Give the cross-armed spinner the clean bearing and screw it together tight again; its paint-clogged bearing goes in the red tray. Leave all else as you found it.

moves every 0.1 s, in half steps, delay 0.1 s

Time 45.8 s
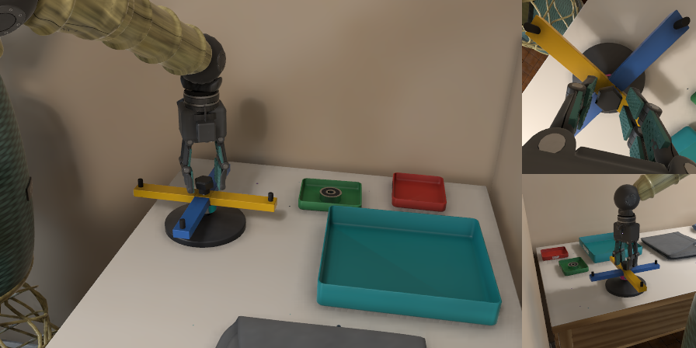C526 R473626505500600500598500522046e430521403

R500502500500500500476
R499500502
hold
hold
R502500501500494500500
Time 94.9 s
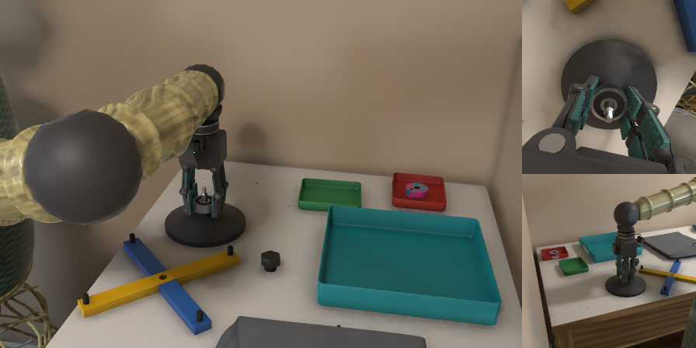C526 R473639505501600500403501523041e455565388

R499500502
hold
R500496500
R500484500
R500468500
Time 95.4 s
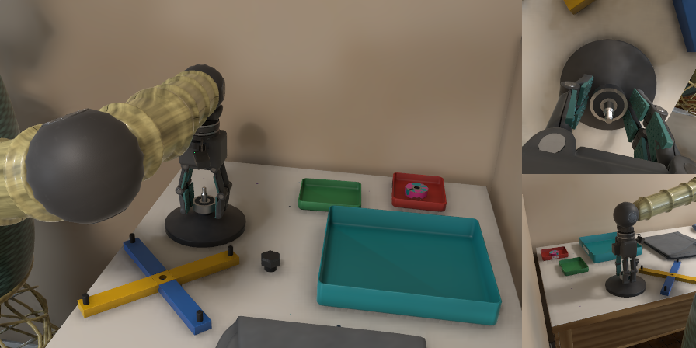C526 R473639505500600499403500523057e455565388

R499446502
R498434499
R498442492500492500500
R497456479500482500500
R494472455502476501500
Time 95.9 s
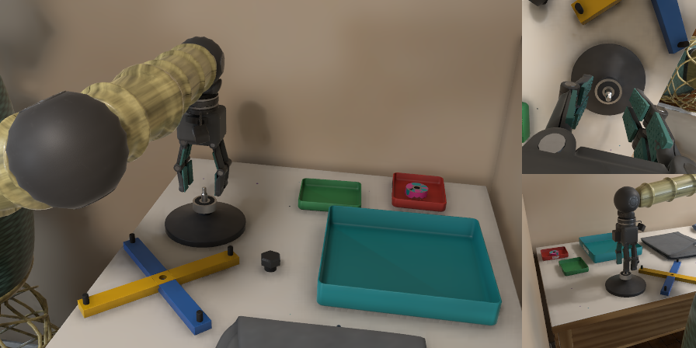C526 R473626504500600500402500521057e451560386

R490482433500474500497e462536435
R488490412500474500500
R488494400500474500500
R486496396500472500500
R485500393497472501500
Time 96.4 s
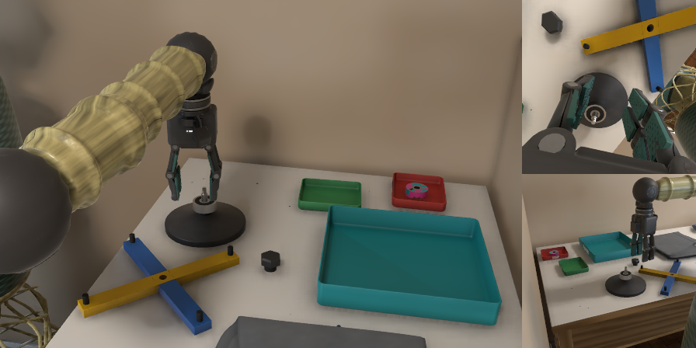C526 R470621484500600501400500497054e438570368

R487508392497472501500
R485516393497472501497
R486528403497472501500
R489540417499472502500
R491546443500474500500
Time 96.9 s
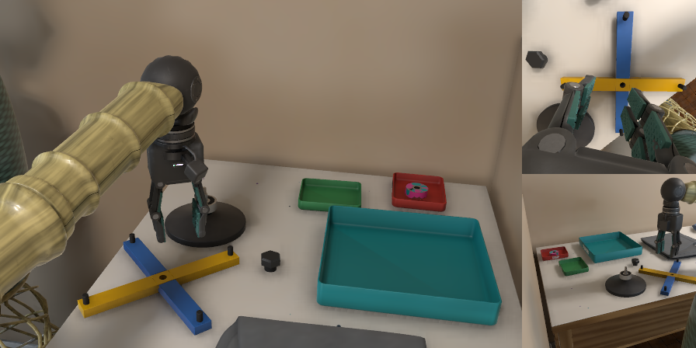C526 R466624456500600500404500470051e417589349

R495548465498474499500
R498538484497472501500
R499526494497474501500
R500512500498484499500
R499504502
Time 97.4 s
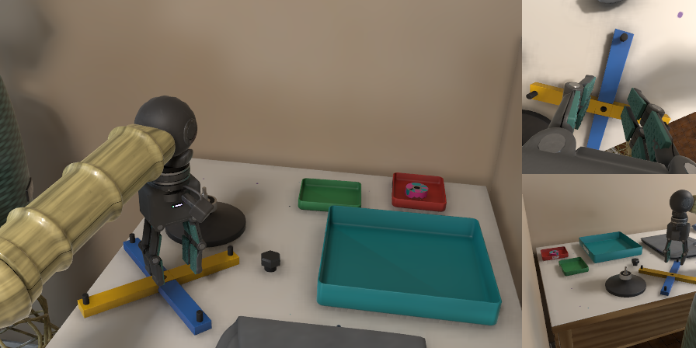C526 R465635447500600500415500447051e409599343

R499500502500500500500
hold
R499502502
R499512502500502500500
R499524502
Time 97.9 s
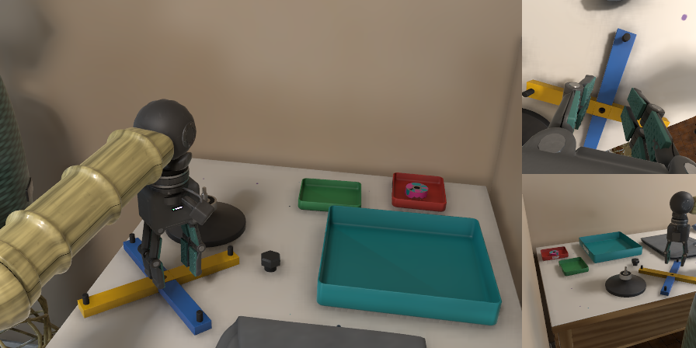C526 R465636447500600500416500446051e409599343

R500534500500502500500
R500536500500502500500
R499532502500502500500
R499524502
R499518502
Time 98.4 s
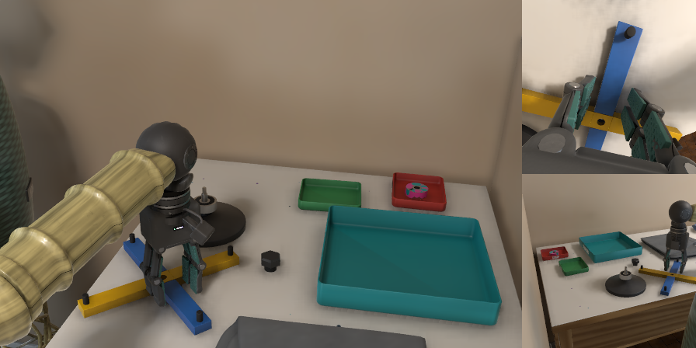C526 R465645447500600500415500447051e408601342

R500510500
R500504500
hold
R499500502500500500468
hold
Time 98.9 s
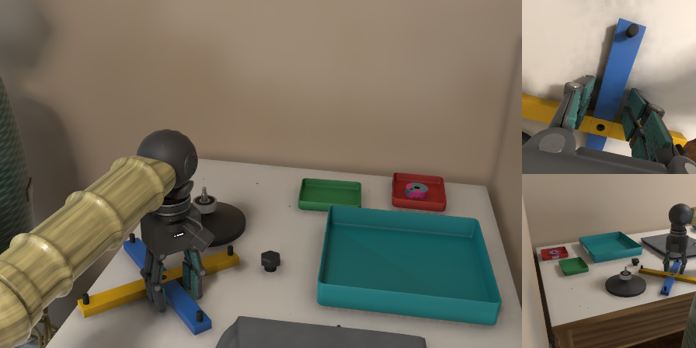C526 R465647447500600500415500447051e408602342

hold
hold
hold
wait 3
R499490502
R499478502
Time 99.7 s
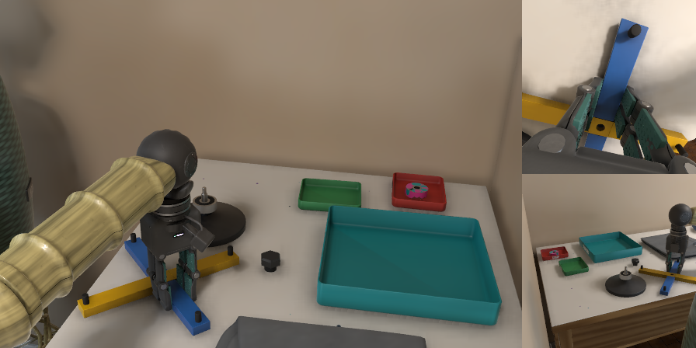C526 R465647447500600500415500447029e408602342

R501464503
R502452501
R502440501500504500500
R499432504500508500500
R502432518500516500500e523472513
